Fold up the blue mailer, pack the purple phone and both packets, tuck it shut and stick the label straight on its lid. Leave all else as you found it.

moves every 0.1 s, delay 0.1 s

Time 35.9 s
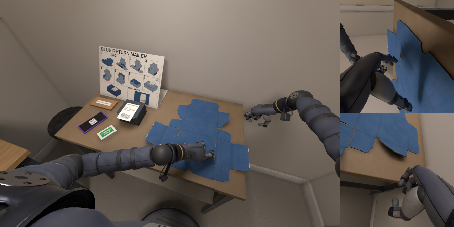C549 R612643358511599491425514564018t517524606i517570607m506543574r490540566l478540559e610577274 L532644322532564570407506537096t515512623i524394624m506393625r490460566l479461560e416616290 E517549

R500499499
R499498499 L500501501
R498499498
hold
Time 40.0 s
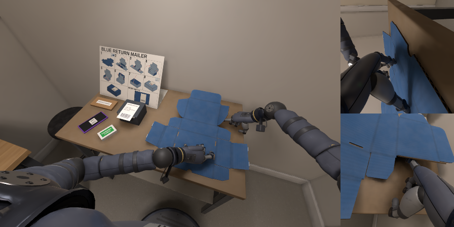C549 R587651354505600497420506560055t517524606i527645595m506543574r490540566l478540559e613584268 L533650323533562571407506537096t511515622i519396625m506393625r490460566l479461560e417618288 E517549

R484481500507487511500i504501499 Lt519492503i511497499
R483481491506486510500i504499501 Li512497499
R484484480505485509500i503499501 Lt519491503i512497499
R484491472502488505500i503498502 Lt519491503i513498499
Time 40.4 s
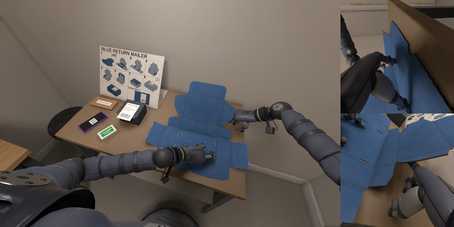C549 R580643351488599506411487544055t517524606i528644596m506543574r490540566l478540559e614587265 L533649323532562572407506536096t513515622i521395624m506393625r490460566l479461560e417618288 E517549

R485499468499492500500i502499501e515499479 Lt519491503i513498499
R487503469497495493500i501499501 Lt519491503i513498499
R489504472495498487500i499500500 Lt518490503i513498499
R489508473495499486500 Li513499499
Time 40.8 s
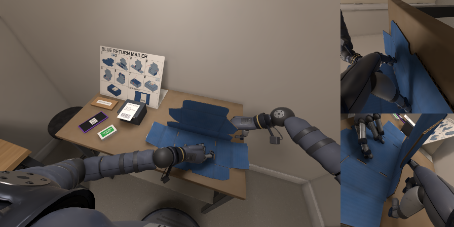C549 R574642337493600503407492535055t517524606i526643597m506543574r490540566l478540559e620586256 L533649324532562572407506536096t514514622i522394624m506393625r490460566l479461560e418618288 E517549

R490512474495499488500 Li513499499
R495510484497499493500i504499501 Lt518490503i513499499
R499505496498500497500i506498502 Li513499499
R500504499i511497503 Lt518489503
